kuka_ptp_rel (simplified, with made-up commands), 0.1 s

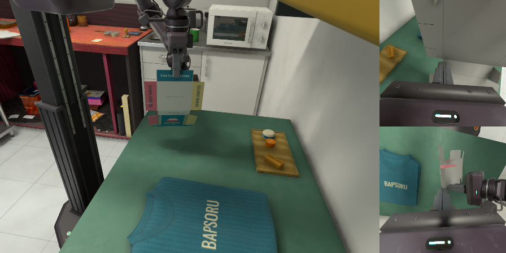R joints 110 7 -119 102 -60 14 -27, 413 10 323, 0 0 -100, -52 85 0, 0. L joints -5 41 -36 107 -19 -16 23, 438 63 184, 54 -61 -58, -78 -62 -7, 0. Torso joints 946. Base. Camera 724 -603 568, -33 78 -53, 91 41 4

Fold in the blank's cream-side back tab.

R: PTP_REL {A1 -0.02, A2 0.04, A3 -0.04, A4 -0.03, A5 0.04, A6 0.00, A7 -0.07}
L: PTP_REL {A1 -1.12, A2 -1.22, A3 0.12, A4 -3.49, A5 2.17, A6 8.43, A7 -1.63}
